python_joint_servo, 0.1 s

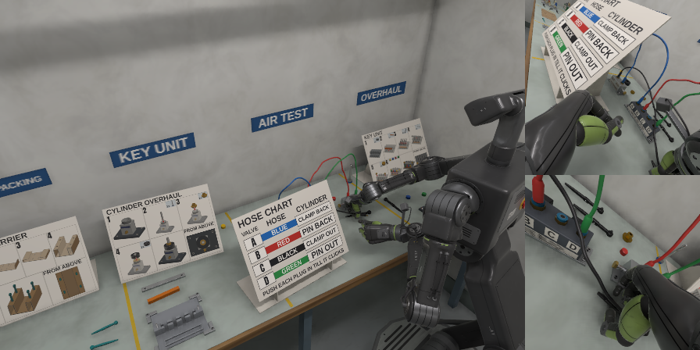R joints 58 7 -88 79 22 -85 96, 514 13 16, 0 -1 -100, 95 -32 0, 12, tips 17 28 107, 17 66 108, 6 44 74, -10 40 66, -21 39 60. L joints -13 25 -49 132 -60 -80 146, 365 140 123, 85 -32 -42, -35 -94 1, 0, tips 30 -57 119, 19 -40 121, 7 -44 65, -10 -42 58, -22 -41 52. Torso joints 471. Base. Camera -277 1101 1055, 69 -50 -52, -61 -79 -5
right.servo_j([1.008, 0.122, -1.528, 1.371, 0.378, -1.491, 1.674])
right.gripper.move(0.012)
right.move_thumb(0.017, 0.028, 0.107)
right.move_index(0.017, 0.066, 0.108)
right.move_middle(0.006, 0.044, 0.074)
right.move_ring(-0.010, 0.040, 0.066)
right.move_little(-0.021, 0.039, 0.060)
left.servo_j([-0.228, 0.441, -0.849, 2.299, -1.053, -1.393, 2.545])
left.gripper.move(0.000)
left.move_thumb(0.030, -0.057, 0.119)
left.move_index(0.019, -0.040, 0.121)
left.move_middle(0.007, -0.044, 0.065)
left.move_ring(-0.010, -0.042, 0.058)
left.move_little(-0.022, -0.041, 0.052)
torso.move(0.471)
base.move(0.000, 0.000, 0.000)

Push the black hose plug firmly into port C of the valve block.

right.servo_j([1.008, 0.123, -1.527, 1.372, 0.378, -1.491, 1.674])
right.gripper.move(0.008)
right.move_thumb(0.017, 0.033, 0.107)
right.move_index(0.018, 0.061, 0.108)
right.move_ring(-0.010, 0.040, 0.065)
left.move_thumb(0.022, -0.081, 0.103)
left.move_index(0.025, -0.013, 0.101)
left.move_middle(0.007, -0.044, 0.064)
left.move_ring(-0.010, -0.042, 0.057)
